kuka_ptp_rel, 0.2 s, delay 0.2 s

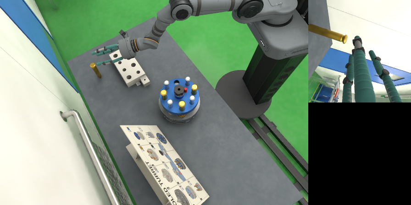R joints 6 3 76 74 14 -58 -134, 933 -125 188, 98 -13 -18, 20 85 49, 56. Torso joints 810. Base. Camera 729 670 1122, -1 -43 -90, -96 25 -11

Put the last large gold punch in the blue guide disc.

PTP_REL {A1 -0.42, A2 0.61, A3 0.21, A4 -0.22, A5 -0.25, A6 0.01, A7 0.13}
SET_torso({t1 -18.9})
